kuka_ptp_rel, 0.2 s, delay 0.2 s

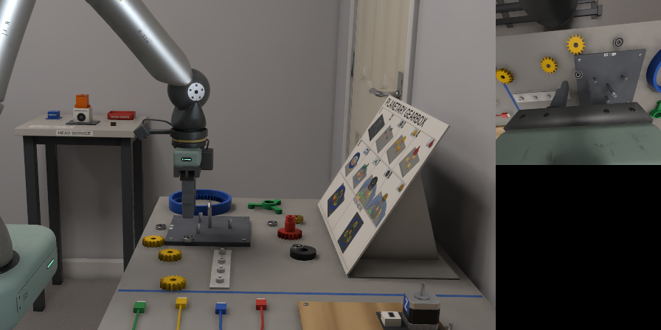R joints -24 13 1 126 0 41 26, 391 168 75, 0 0 -100, 0 100 0, 38. Torso joints 414. Base. Camera 479 -973 422, 2 97 -22, 100 -1 2

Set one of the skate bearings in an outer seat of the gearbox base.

PTP_REL {A1 -0.01, A2 2.19, A3 -0.04, A4 0.59, A5 -0.09, A6 -2.78, A7 0.05}
